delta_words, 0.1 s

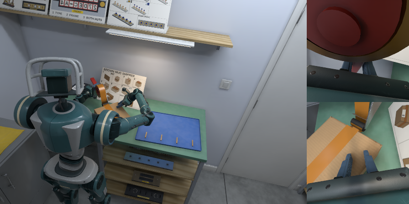R -187 985 1261, -71 70 9, 12 0 99, 30. L -398 930 1450, 45 -12 88, -14 97 20, 22. Base. Camera 1104, 6 59 81, 100 -10 0

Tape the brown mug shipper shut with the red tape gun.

R down 12 near 2 tipnear 1 tipright 1 L right 7 near 9 tipaway 0 close 22 B500500500
